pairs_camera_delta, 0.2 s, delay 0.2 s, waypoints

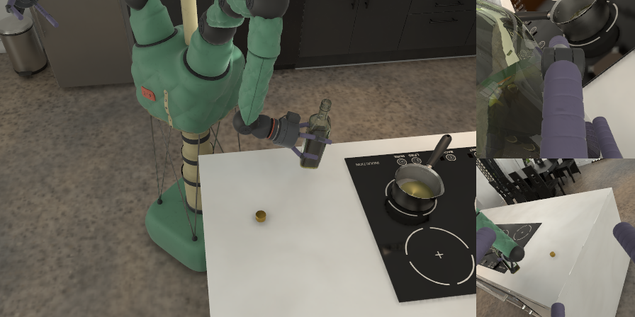R -500 -376 1145, 67 64 -38, -73 44 -53, 102. L 251 -46 1334, 94 25 23, -8 82 -56, 85. Camera 1100, -1 -68 -73

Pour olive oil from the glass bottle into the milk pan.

R: position x=-1 y=-1 z=+1 rotation rx=-0.1 ry=+0.0 rz=+0.0 | L: position x=-61 y=+30 z=+0 rotation rx=-6.9 ry=+5.9 rz=+4.8 grip=-10
